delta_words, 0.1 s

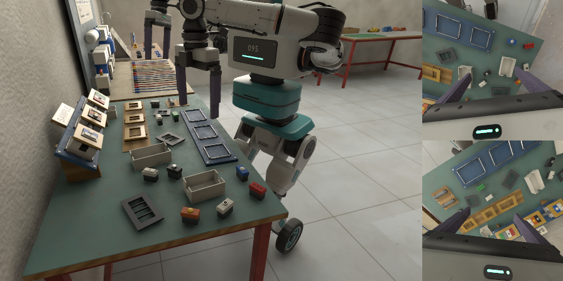R -226 204 1094, -12 98 -14, -33 -17 -93, 128. L -40 270 682, 0 100 0, 68 0 -73, 128. Base. Camera 508, 0 49 87, 100 1 0

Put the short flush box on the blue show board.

R left 33 up 1 away 33 tipnear 5 cw 22 tipright 2 L right 0 tipaway 0 B500500500
